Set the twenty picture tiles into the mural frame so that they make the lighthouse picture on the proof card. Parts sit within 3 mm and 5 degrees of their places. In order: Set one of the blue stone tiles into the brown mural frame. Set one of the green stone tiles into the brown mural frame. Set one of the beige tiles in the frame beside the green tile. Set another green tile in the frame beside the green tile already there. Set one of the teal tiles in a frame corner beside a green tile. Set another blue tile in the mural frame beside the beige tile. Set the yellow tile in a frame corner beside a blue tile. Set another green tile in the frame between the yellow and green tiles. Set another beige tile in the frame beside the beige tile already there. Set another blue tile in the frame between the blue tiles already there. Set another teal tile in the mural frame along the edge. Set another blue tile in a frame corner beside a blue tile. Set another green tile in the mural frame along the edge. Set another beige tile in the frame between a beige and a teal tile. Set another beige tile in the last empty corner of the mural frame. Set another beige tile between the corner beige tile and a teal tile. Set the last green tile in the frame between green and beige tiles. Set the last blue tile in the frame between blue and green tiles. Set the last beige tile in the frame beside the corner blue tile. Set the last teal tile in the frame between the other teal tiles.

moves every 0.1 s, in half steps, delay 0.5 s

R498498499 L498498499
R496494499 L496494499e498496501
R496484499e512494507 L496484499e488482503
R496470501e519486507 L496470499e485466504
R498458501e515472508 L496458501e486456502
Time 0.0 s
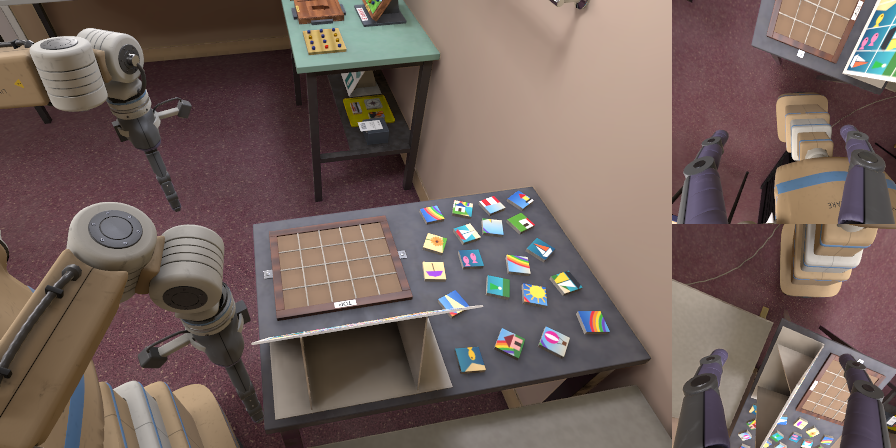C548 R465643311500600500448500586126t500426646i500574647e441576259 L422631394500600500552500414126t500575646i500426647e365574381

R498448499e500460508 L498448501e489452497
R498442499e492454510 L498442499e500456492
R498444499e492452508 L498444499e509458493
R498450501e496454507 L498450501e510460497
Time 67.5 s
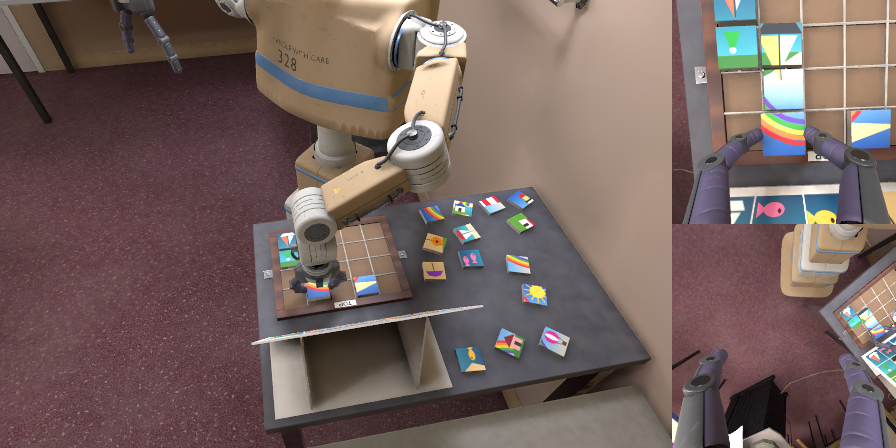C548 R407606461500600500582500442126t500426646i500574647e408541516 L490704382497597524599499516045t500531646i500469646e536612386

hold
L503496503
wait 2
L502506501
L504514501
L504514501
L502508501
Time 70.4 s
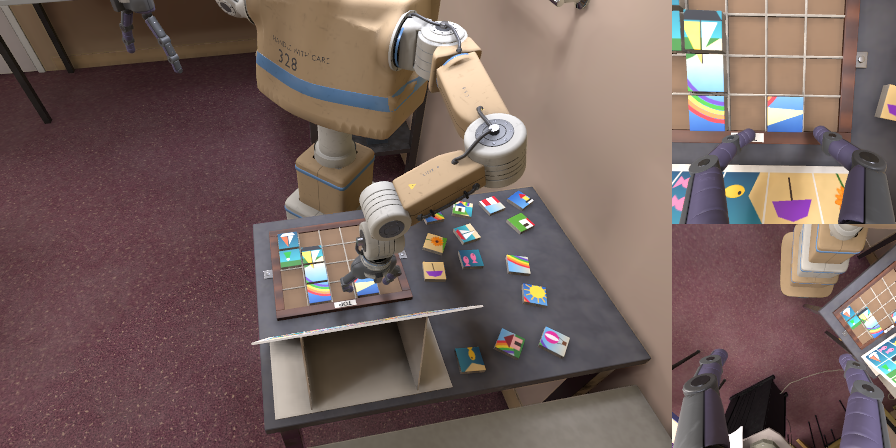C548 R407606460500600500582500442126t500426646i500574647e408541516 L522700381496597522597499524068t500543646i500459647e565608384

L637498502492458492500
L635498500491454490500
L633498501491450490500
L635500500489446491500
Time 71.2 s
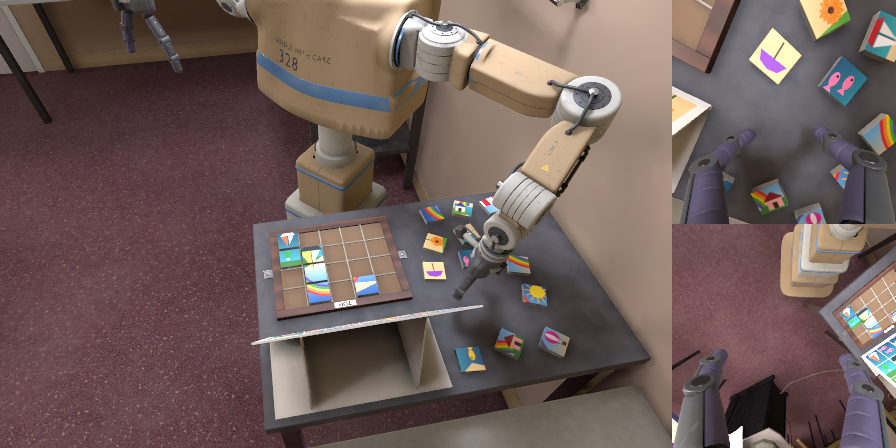C548 R407606460500600500581500442126t500426646i500574647e408541516 L580700381498599512573494568068t500543646i500459647e609605407

L548514501493474498500
L528508503496484499500
L511502503
hold
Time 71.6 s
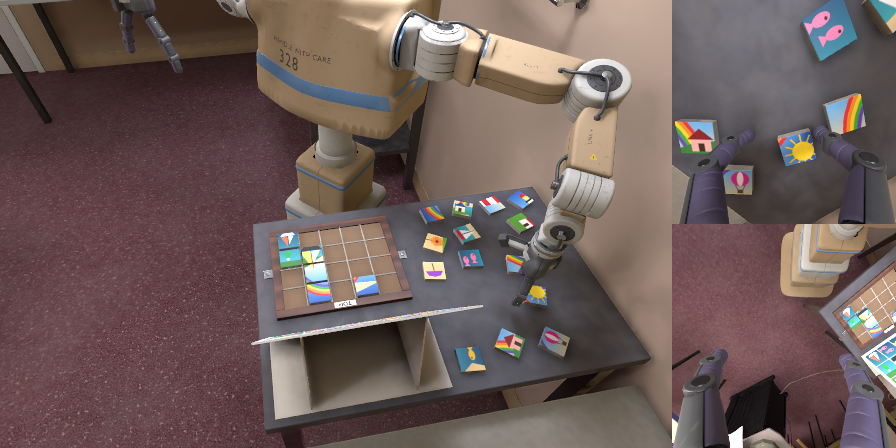C548 R407606461500600500581500442126t500426646i500574647e408541516 L606702380498600505541496591068t500543646i500459647e618605421

hold
hold
hold
hold
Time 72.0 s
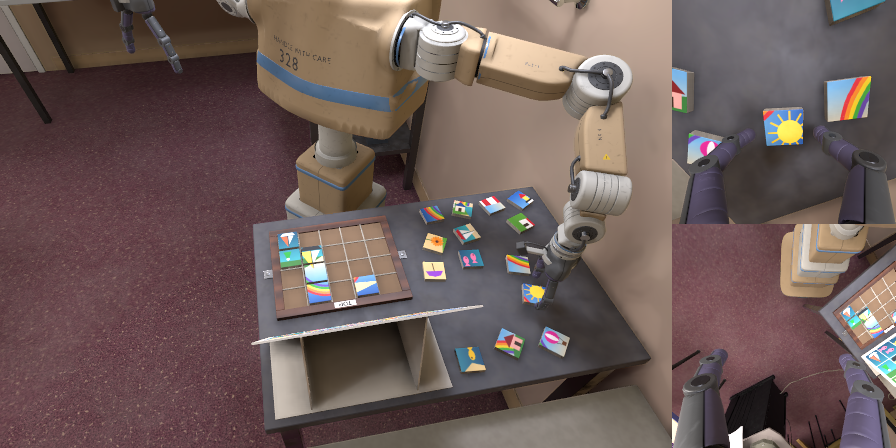C548 R407606460500600500581500442126t500426646i500574647e408541516 L615706380499600501524500597068t500543646i500459647e620605425

L496496501
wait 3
L499512502t500488500i500512500
L499526502
L499520502t500488500i500512500
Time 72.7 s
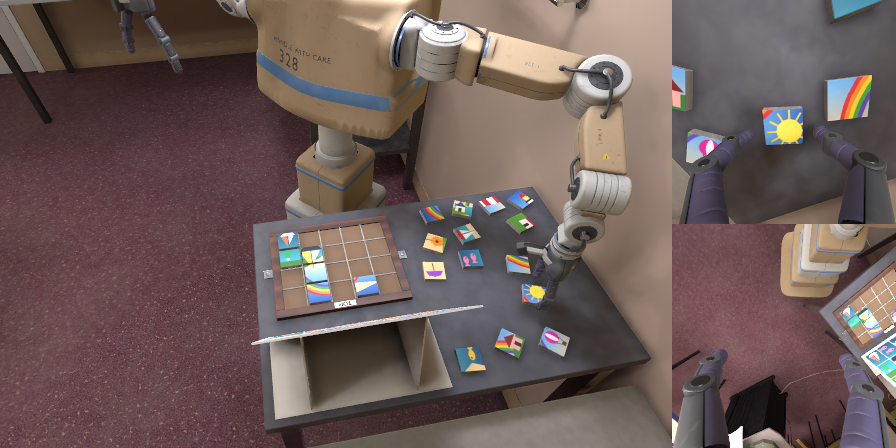C548 R407606460500600500581500442126t500426646i500574647e408541516 L615706380500600500524500597068t500543646i500459647e621605425

L499506504t500492500i500508500
Lt500496499i500506499
Lt500493498i500512497
Lt500490497i500518495
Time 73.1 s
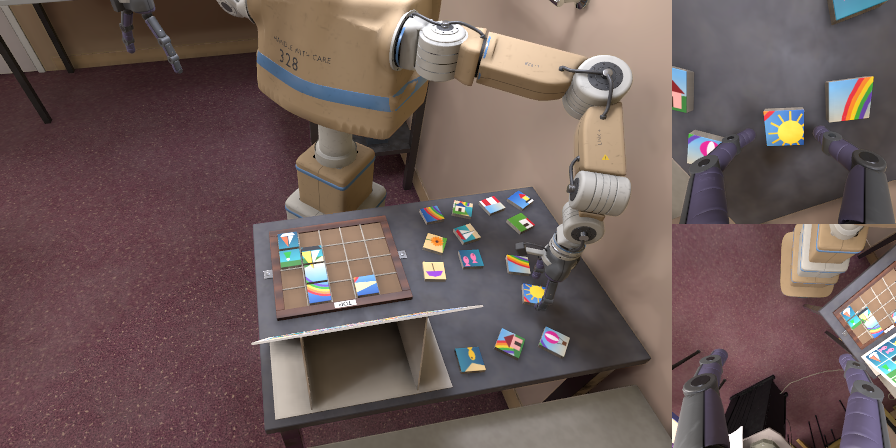C548 R407606460500600500581500442126t500426646i500574647e408541516 L615707380500600500524500597064t500541646i500460647e620605424

L501496502
L499486502t500488497i500518495
L497474503
L480466501500510500500
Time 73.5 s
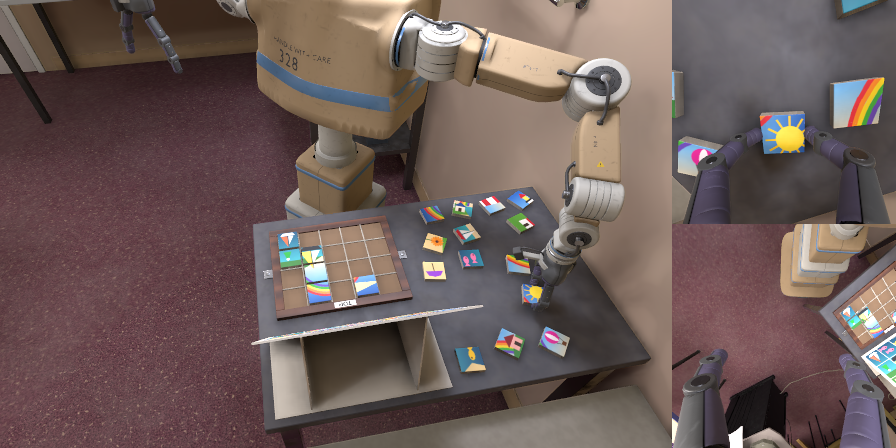C548 R407606460500600500581500442126t500426646i500574647e408541516 L615710380500600500524500597047t500531647i500468647e620606423

L457464503500524500500
L426462502500540500500
L401466502500556500500
L383478503502568499500
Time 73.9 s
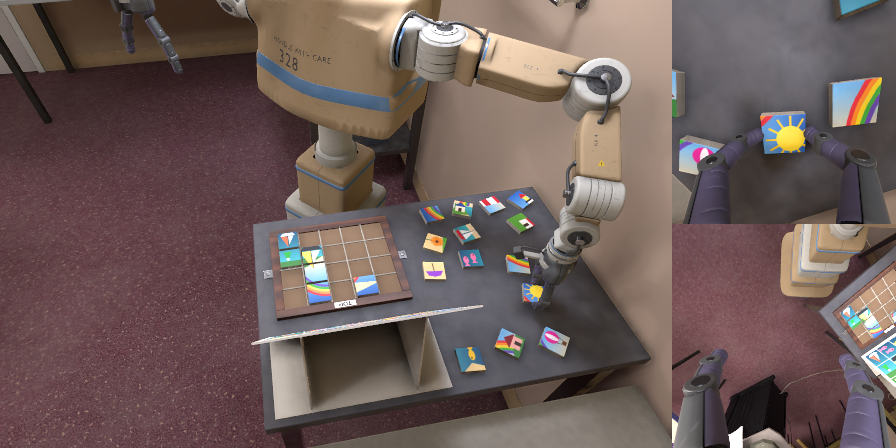C548 R407606460500600500581500442126t500426646i500574647e408541516 L615708380500600500524500597045t500531646i500469646e620606423

L371490504502574499500
L364496504502576499500
L362496503500576500500
L362496503500578500500
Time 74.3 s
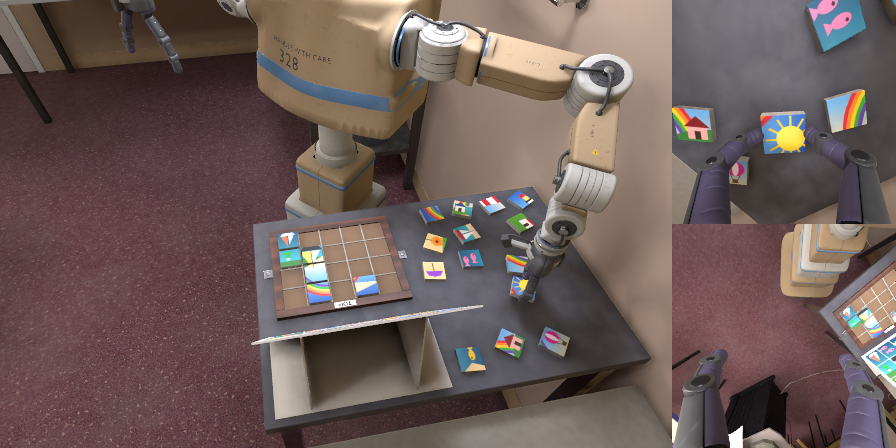C548 R407606461500600500581500442126t500426646i500574647e408541516 L603701380500600500544500590045t500531646i500469646e620605424

L364496504502578499500e409502417
L364496504502576499500e393498421
L364494502500578500500e385494430
L364496504500576500500
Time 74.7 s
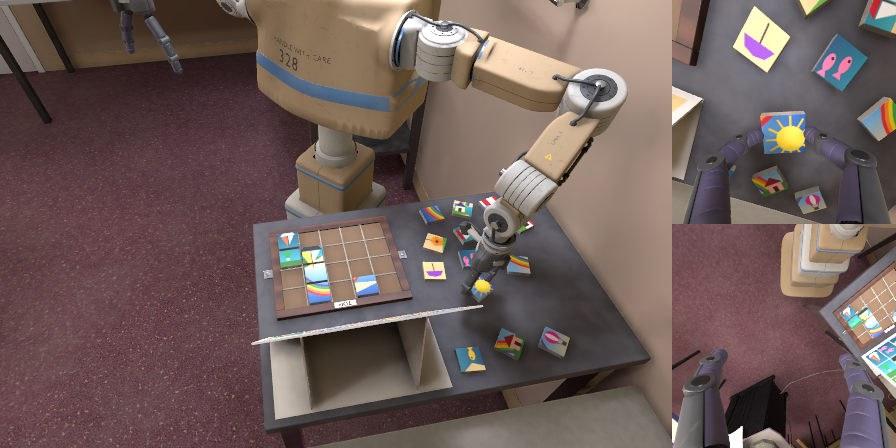C548 R407606460500600500581500442126t500426646i500574647e408541516 L576700380501600501584498554045t500531646i500469646e613605412

L364496504500576500500
L362496505500578500500
L362496505500578500500
L362498505498578501500
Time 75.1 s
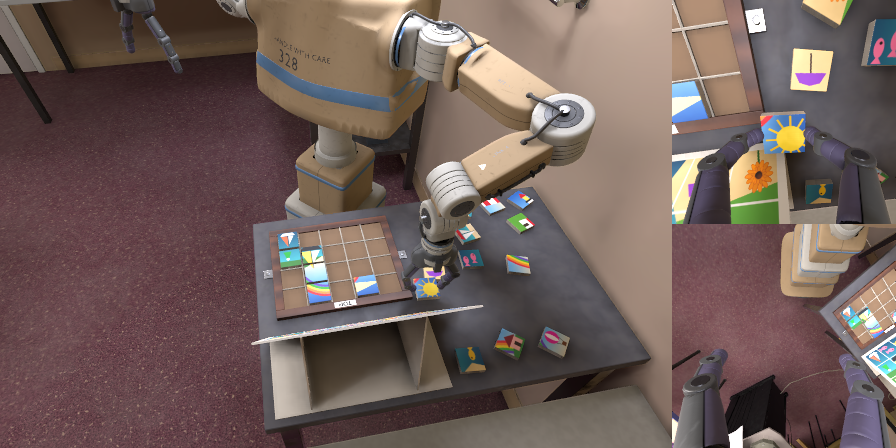C548 R407606460500600500582500442126t500426646i500574647e408541516 L548700380503600500600497500045t500531646i500469646e594606395

L365500506498576501500
L372502504499572502500e376494517
L387506504499566502500
L407508503498554501500
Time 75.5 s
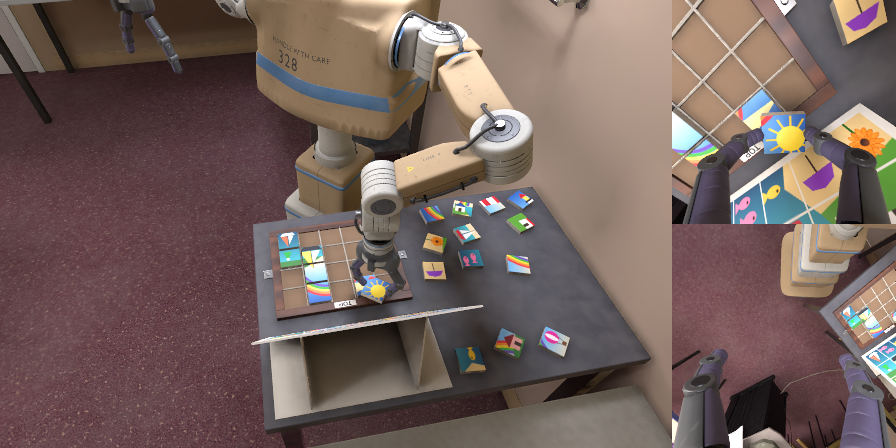C548 R407606460500600500581500442126t500426646i500574647e408541516 L519700380503600499584497446045t500531646i500469646e567606385

L426510504498542501500
L451508501499528502500
L473504501499518502500
L490500501
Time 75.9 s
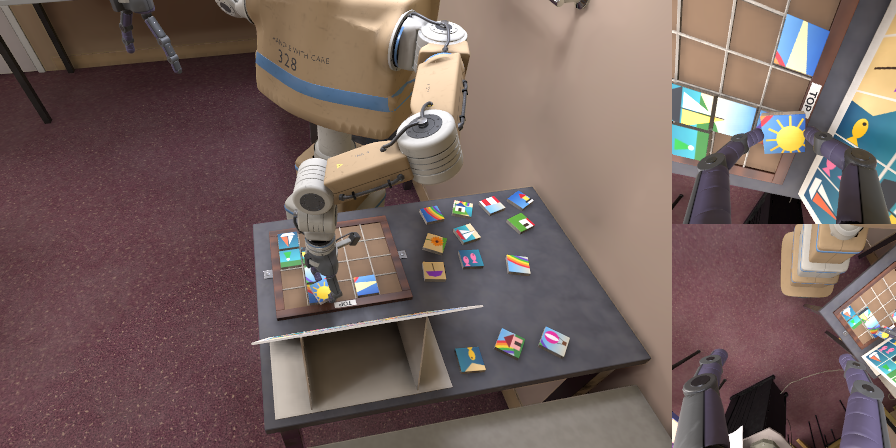C548 R407606460500600500582500442126t500426646i500574647e408541516 L491701380502600497545497411045t500531646i500469646e539606385

hold
hold
hold
hold
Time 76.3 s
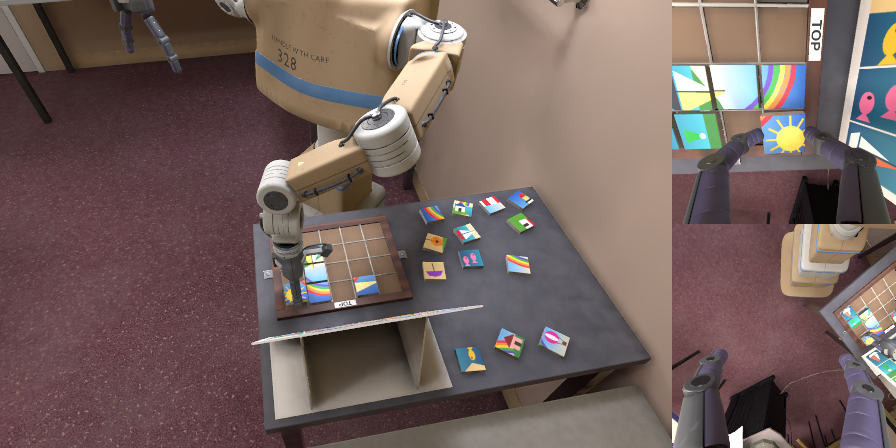C548 R407606461500600500582500442126t500426646i500574647e408540516 L477703380501600497518497402045t500531646i500469646e523607391

hold
L506498500
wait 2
L503496503
hold
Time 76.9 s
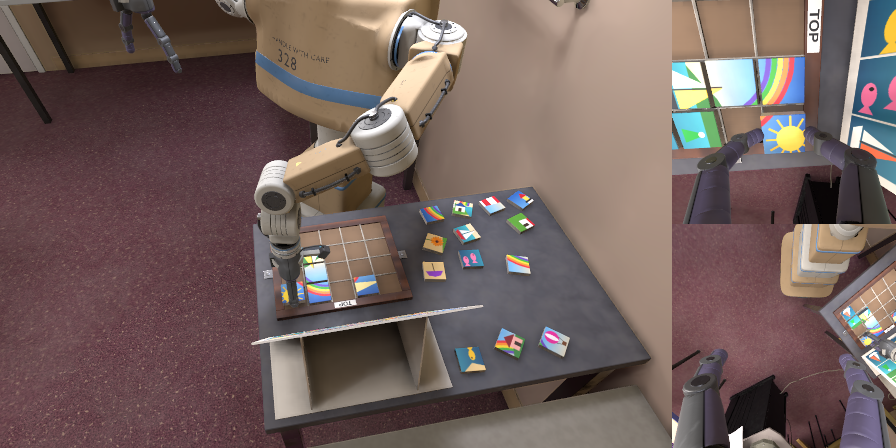C548 R407606461500600500581500442126t500426646i500574647e408540516 L476704380500600496516496401045t500531646i500469646e522607391

hold
L501504502
L503512503
L503514503
L502510501
L501506502
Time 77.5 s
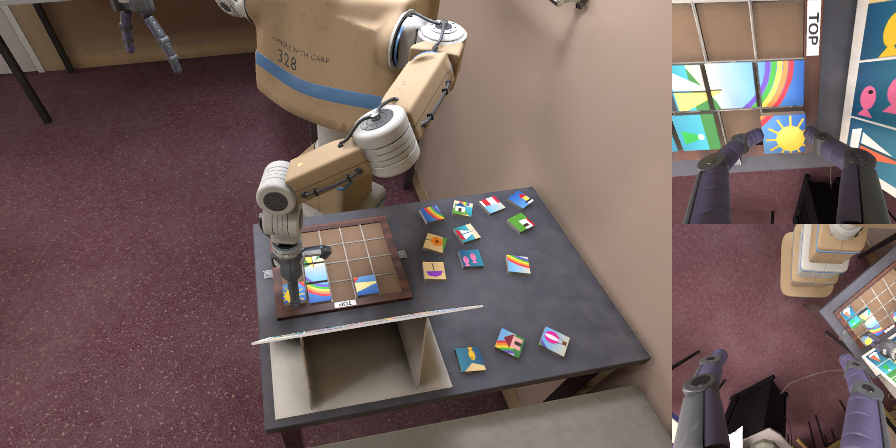C548 R407606461500600500581500442126t500426646i500574647e408540516 L477704380500600496516496401045t500531646i500469646e523607391

L501502504
hold
hold
hold
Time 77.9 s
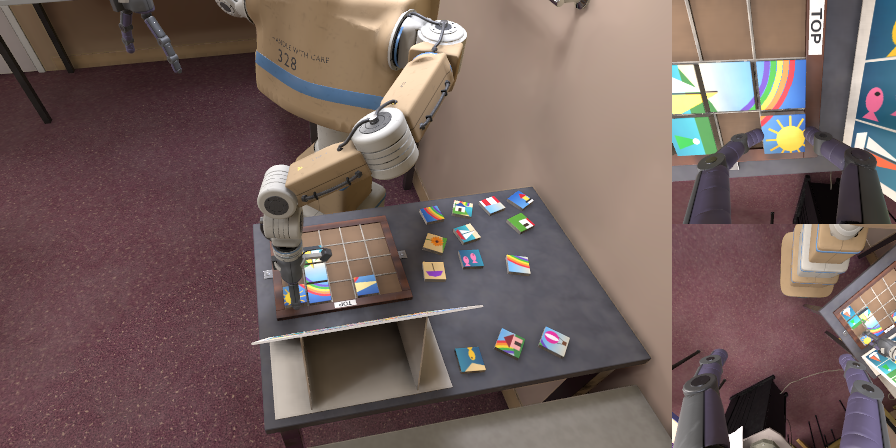C548 R407606461500600500581500442126t500426646i500574647e408540516 L477706380501600496517496401045t500531646i500469646e522609391

L502498501t500493498i500509498
Lt500499500i500501500
L502490501t500502500i500498500
L505482503t500504500i500496500
L519474503500494500500t500509500i500491500
L541472505500488500500t500510500i500490500
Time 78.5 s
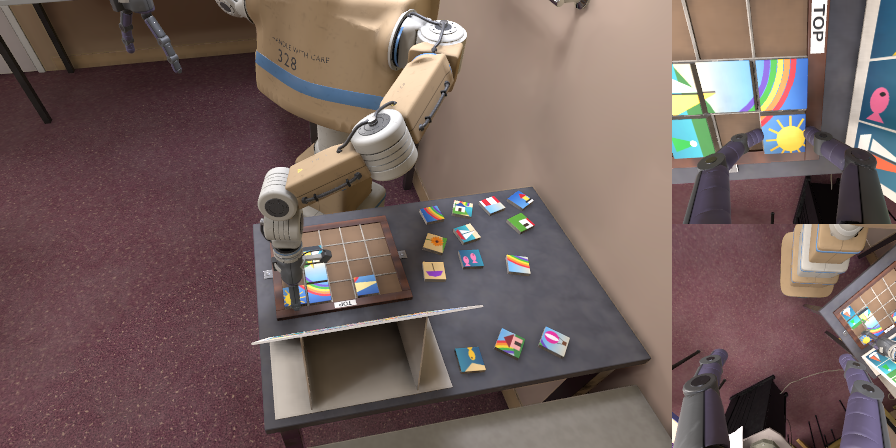C548 R407606461500600500581500442126t500426646i500574647e408540516 L477707380500600496516496401045t500531646i500469646e522609391

L572472505500478500500t500507500i500493500
L597474505501468502500
L617484503502458501500
L627492502502454501500e617494482
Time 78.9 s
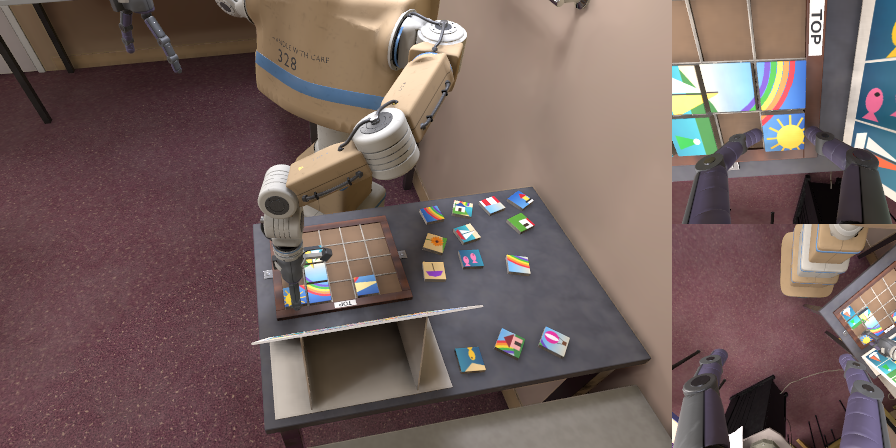C548 R407606461500600500581500442126t500426646i500574647e408540516 L477705380500600496517496402051t500534646i500466646e523609391

L633496501502450499500
L631496499502450499500
L630498497500446500500
L633498494501444502500
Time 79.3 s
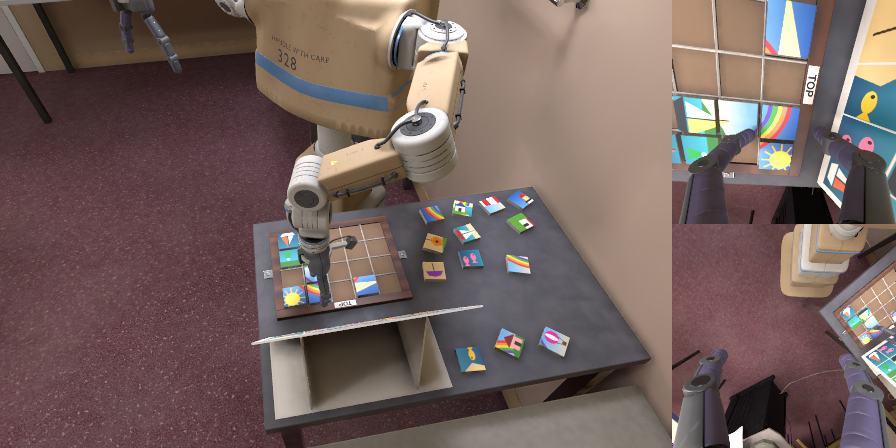C548 R407606461500600500582500442126t500426646i500574647e408540516 L493700381500600496535496406067t500542646i500459646e537605385

L630496489502442501500
L631496485502436499500
L627498480500432500500
L626498476500428500500
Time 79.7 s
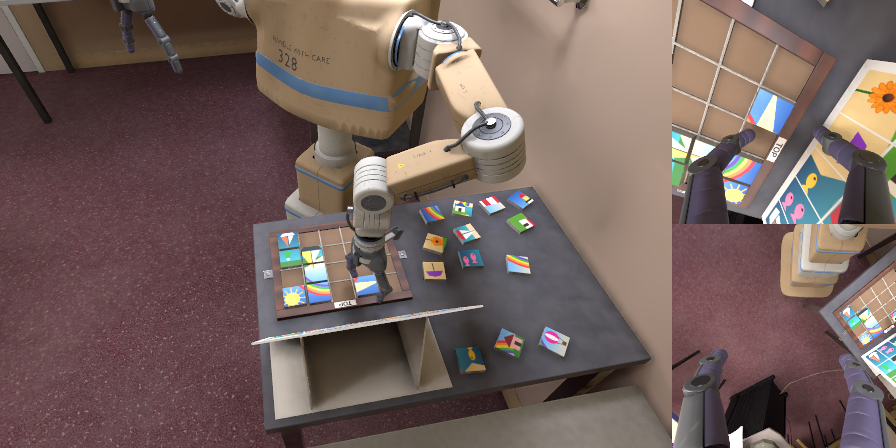C548 R407606460500600500581500442126t500426646i500574647e408541516 L521700381500600497566498425067t500542646i500458646e564605384

L628498467502422499500
L619498459502418499500
L610498449500412500500
L596500442500410500500
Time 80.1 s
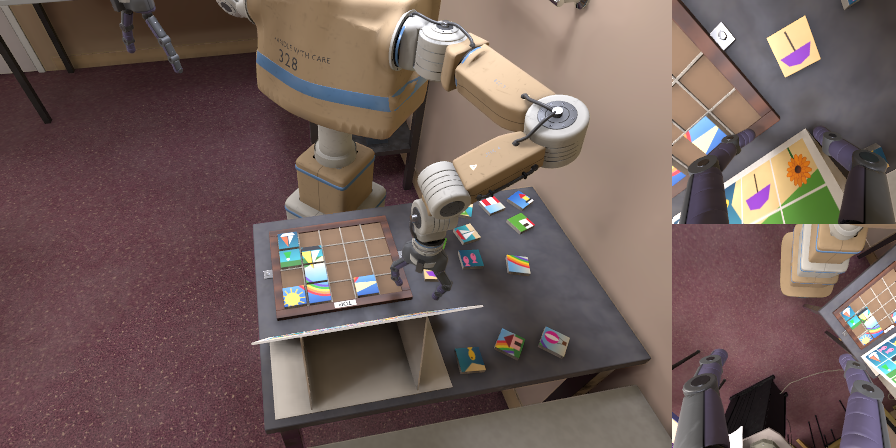C548 R407606460500600500581500442126t500426646i500574647e408541516 L549700378500600498592499461068t500543646i500458646e591605393

L578506437500412500500
L559512436499420498500
L538516444499434498500
L523518454499450498500e455508465
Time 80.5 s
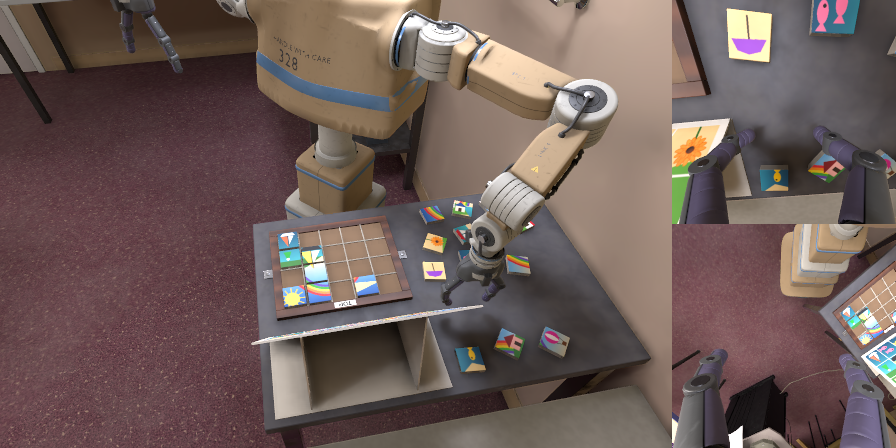C548 R407606460500600500581500442126t500426646i500574647e408541516 L575700370500600500598500518068t500543646i500458646e606605404

L510514470498468499500
L505504480498482499500
hold
L500498500498498501500
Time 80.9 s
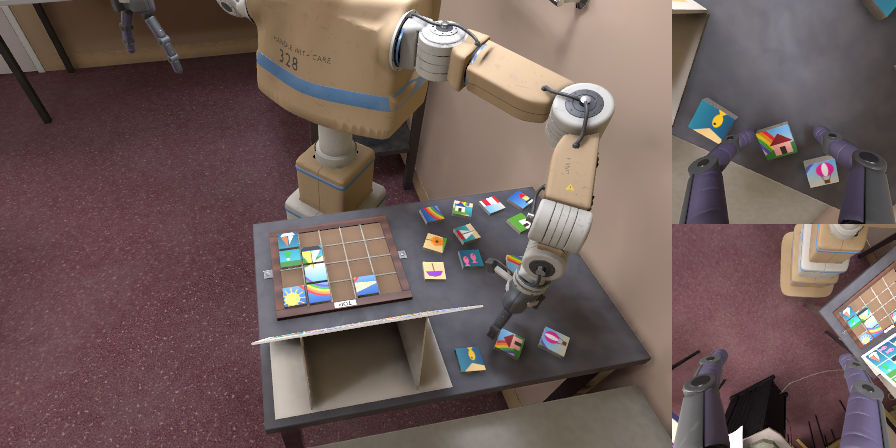C548 R407606460500600500581500442126t500426646i500574647e408541516 L591702357500600501569500572068t500543646i500458646e604606403

hold
hold
hold
hold
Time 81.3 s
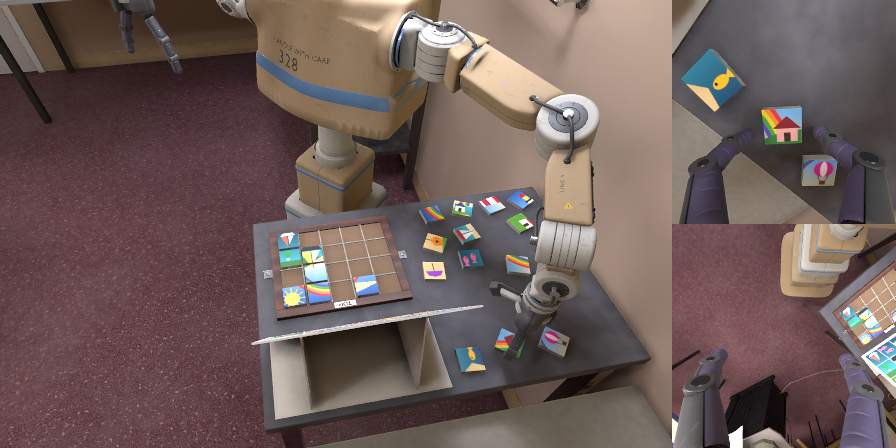C548 R407606460500600500581500442126t500426646i500574647e408541516 L593705350500600501552499585068t500543646i500458646e598608398

L497496505
L495496505
hold
L499496504
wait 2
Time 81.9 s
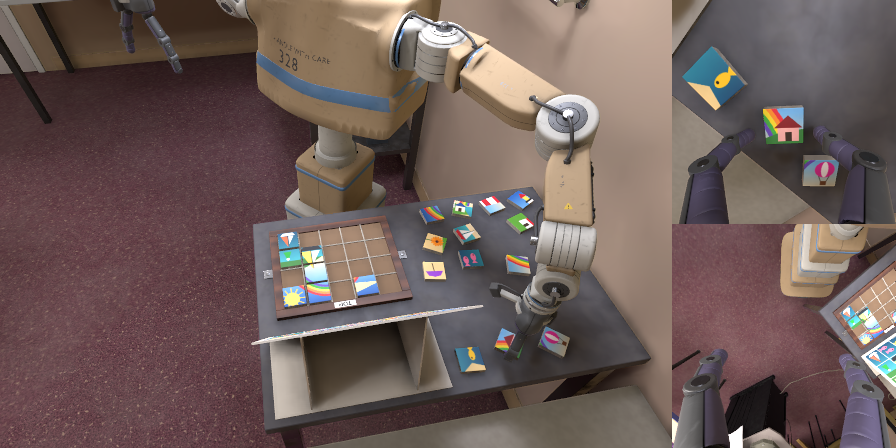C548 R407606460500600500581500442126t500426646i500574647e408541516 L593706350500600500552500585068t500543646i500458646e598608398

L499512504t500488500i500512500
L499526504
L499520504t500488500i500512500
L499504502500500500500t500489500i500511500
Lt500498499i500504499
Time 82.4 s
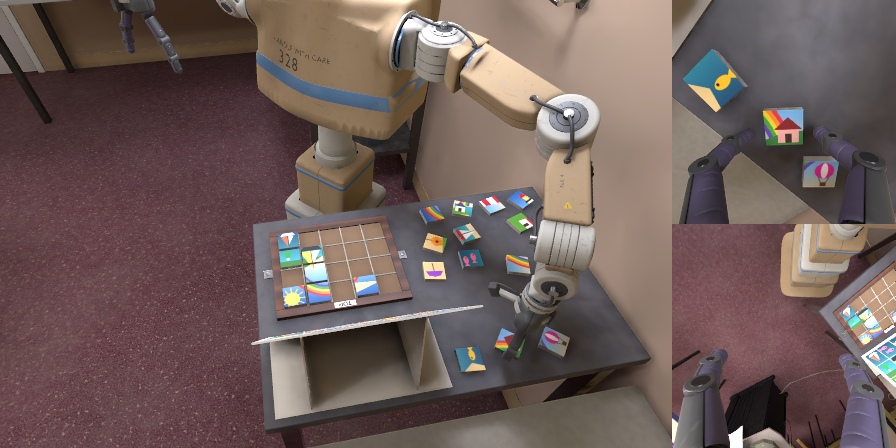C548 R407606460500600500581500442126t500426646i500574647e408541516 L593706351500600500552500585068t500543646i500458646e598608398

Lt500494498i500510497
Lt500491497i500517496
L499496502t500490497i500516496
L499484502t500488497i500517496
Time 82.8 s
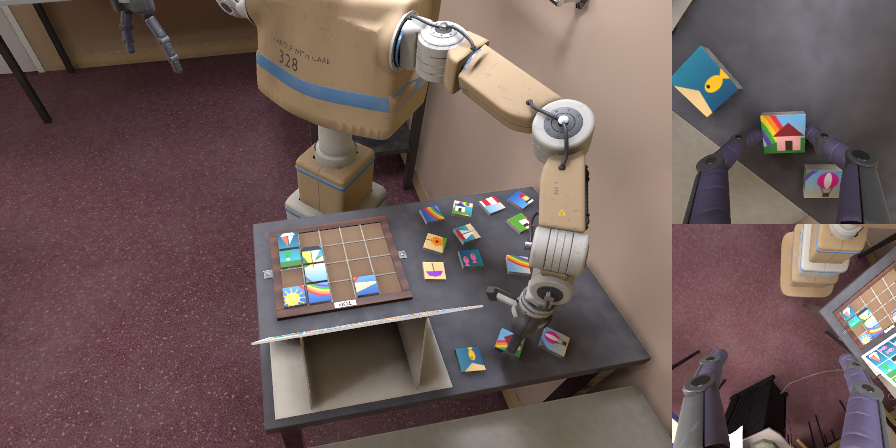C548 R407606460500600500581500442126t500426646i500574647e408541516 L593710351500600500552500585047t500532646i500468647e597610397

L497472505500502500500
L488464516500512500500
L474462528500528500500
L456464545499550498500
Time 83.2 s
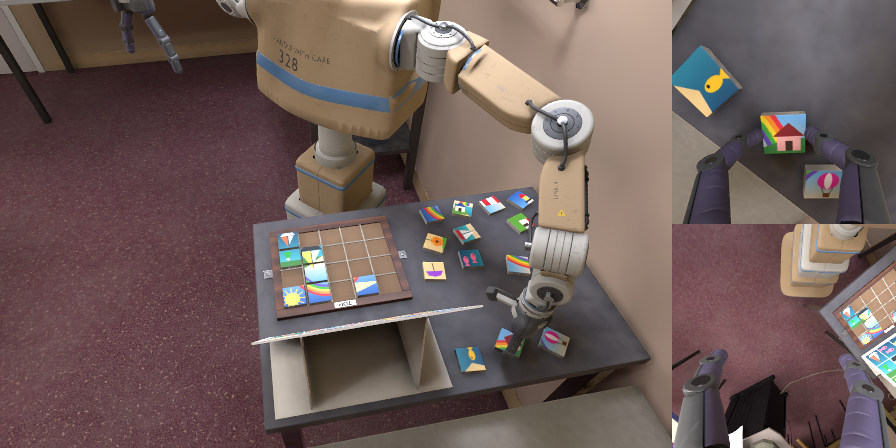C548 R407606460500600500581500442126t500426646i500574647e408541516 L593710351500600500552500585046t500531646i500469646e597610397

L440468560501566498500
L426478570502582499500
L416488571502590499500
L409494571502594499500
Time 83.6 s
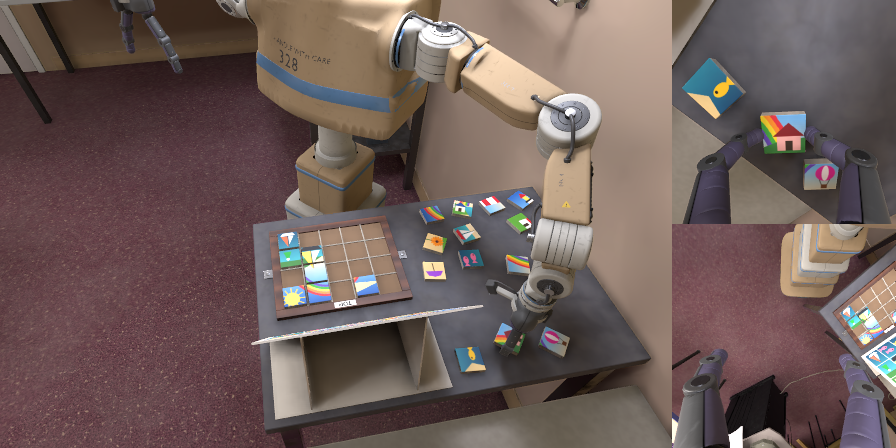C548 R407606460500600500581500442126t500426646i500574647e408541516 L591705353500600500557500582045t500531646i500469646e599608398

L410496566502592499500e475494476
L409496562502592499500
L408496556502594499500
L409498552502592499500
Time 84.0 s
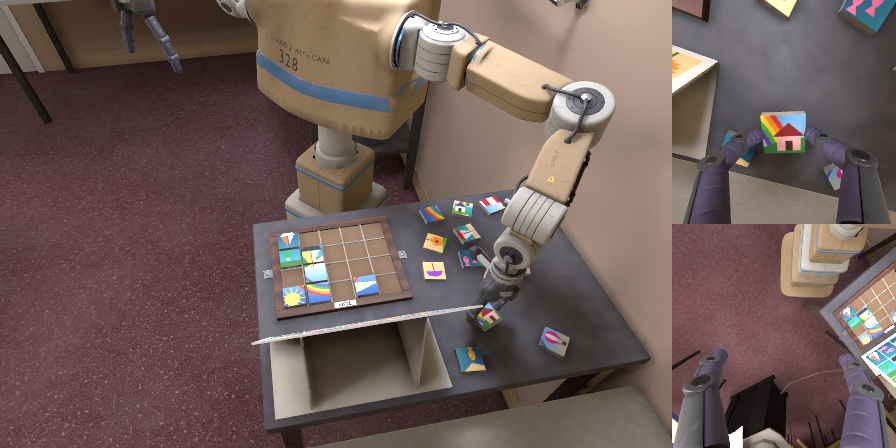C548 R407606461500600500581500442126t500426646i500574647e408541516 L577700365501600500590499543045t500531646i500469646e604605403

L406496549500592500500
L404496545500592500500e417494456
L403496541500592500500
L400496536500594500500
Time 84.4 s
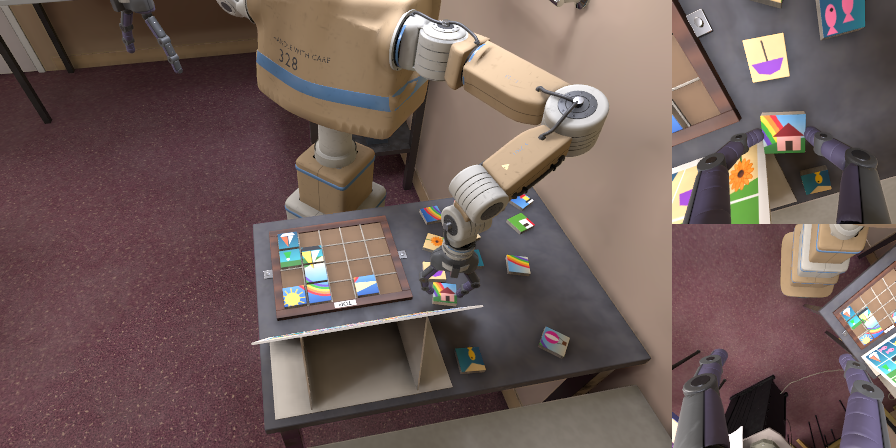C548 R407606460500600500582500442126t500426646i500574647e408541516 L558700377503600499597497476045t500531646i500469646e600604399

L397496532500594500500
L400496528498592501500
L397496524498592501500
L396496520499592502500e396492498
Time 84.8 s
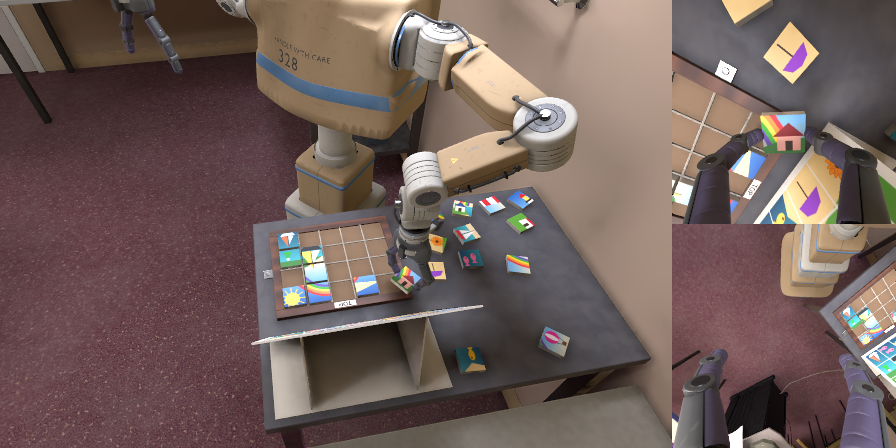C548 R407606460500600500582500442126t500426646i500574647e408541516 L538700387502600497560497420045t500531646i500469646e585605390

L394498515499594502500
L392498509499596502500
L391498505499592502500
L397502501499588502500
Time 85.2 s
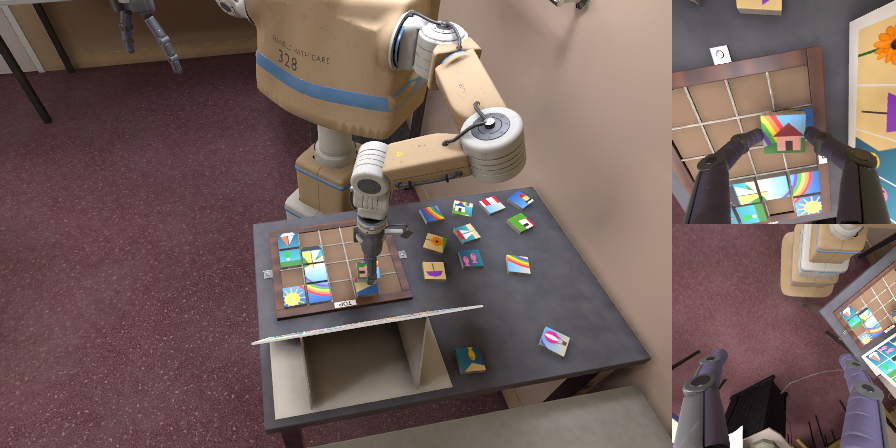C548 R407606460500600500581500442126t500426646i500574647e408541516 L517700392500600496496496400045t500531646i500469646e564605384

L406504499499580502500
L420508497499568502500
L439508496499554502500
L460506497499536502500
